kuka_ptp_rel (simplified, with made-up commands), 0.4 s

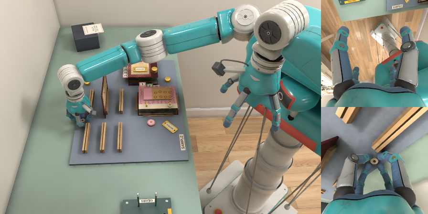R joints 56 49 -40 33 67 -83 26, 554 -542 21, 0 0 -100, 80 -60 0, 23, tips 0 -18 123, 18 0 123, 0 18 123, -19 0 123. L joints 117 25 -64 83 -64 103 -1, 351 -35 397, 0 0 -100, 0 -100 0, 126, tips 0 73 123, 73 0 123, 0 -73 123, -73 0 123. Torso joints 443. Base. Camera 797 151 883, -45 -48 -75, -76 65 3

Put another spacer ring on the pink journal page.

R: PTP_REL {A1 0.24, A2 -0.22, A3 -0.04, A4 -0.72, A5 -0.04, A6 0.14, A7 -0.40}
R: GRIP(9.1)
R: SET_thumb({thumb_x 0.0, thumb_y 6.3, thumb_z 0.1})
R: SET_index({index_x -5.8, index_y 0.0, index_z 0.1})
R: SET_middle({middle_x 0.0, middle_y -6.0, middle_z 0.1})
R: SET_ring({ring_x 5.4, ring_y 0.0, ring_z 0.0})
L: PTP_REL {A1 0.00, A2 -0.03, A3 -0.02, A4 -0.08, A5 -0.01, A6 0.01, A7 -0.05}
